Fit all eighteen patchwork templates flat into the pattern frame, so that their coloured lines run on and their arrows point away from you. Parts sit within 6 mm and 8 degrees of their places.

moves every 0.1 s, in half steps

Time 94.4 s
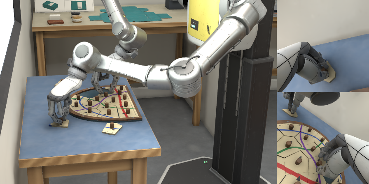C522 R471660658500600499400500492028t515529634i526572635m507572635r490544567e467555718 L437665600500600500569500572006t516462634i526441635m506439635r490455564e542626598

R488460512500504500500i500504500r500500505e499470518
R474464523500508500500t500501500
R462474535500512500500t500501500 L502494502t500494499i499504499r500500499
R442484551500518500500 L502482502t500494499
R428492562500522500500 L503468504t500494499
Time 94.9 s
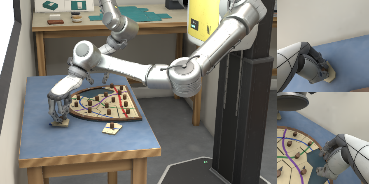C522 R461654666500600499400500502030t515528634i526574635m507574635r490544571e464549727 L438663600500600500569500572006t516462635i525441636m506439635r490455563e542625598

R417496570500524500500 L504456509500504500500t500494498
R412498575502526500500 L507452519500510500500t500495498i500503499m501502499
R408498577502528500500 L516458534500520500500t499496498i500502499r500500501e507484483
R410498575500528500500 L526468552500530500500t499496499
R415502572500526500500 L535482573502544500500t499494499i499503499
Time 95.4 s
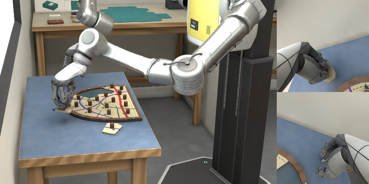C522 R438654684501600500403501526030t515528634i526574635m507574635r490544571e459549745 L441654608499600499580501560006t516463634i526442635m507439635r490455564e544622594

R422508567500524502500 L545490592502554500500t500494499
R434516554500520502500 L551496605502564498500t500494498
R449520544500516502500 L554500612500568498500t500494498e524504484
R467522530500510502500 L555500618502570500500t499495498e518500487
R481520518500506502500 L555500618502572500500t500495499
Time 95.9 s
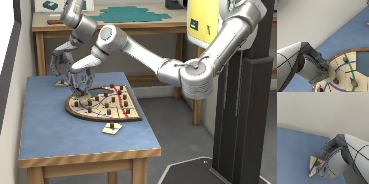C522 R424659696500600500408500539030t515528634i526574635m507574635r490544571e456554753 L453653636499600499600501507006t516462634i526441635m507438635r490455564e551624590

L555500618502572498500t500494499
L555500616502570498500t500494499
R502498500 L554502610502566498500t500494498r500500499
L548508601502562500500t500495498
L540516586502552500500t500496498i499502499m499502499r499500500
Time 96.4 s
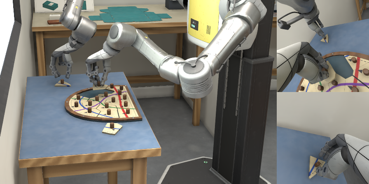C522 R423660696500600500408500540030t515528634i526574635m507574635r490544571e456555753 L466655663499600499587500451006t516462634i526441636m507438635r490455563e550623590

L532524567504542499500t500495499r500500501
L522526545502528498500t500494499i499503499m499503499r500500501
L513524526502516498500t500494499m500503499
L506514513t500494498
Lt500494498r500500499
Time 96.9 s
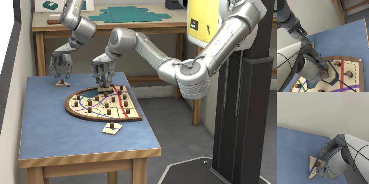C522 R423660696500600500408500540030t515528634i526574635m507574635r490544571e456555753 L469660672500600500577500436006t516462634i525441636m507439635r489455564e548625593

Lt499495498
Lt499495499
Lt499494499
L502498502t499494499
Lt499494498
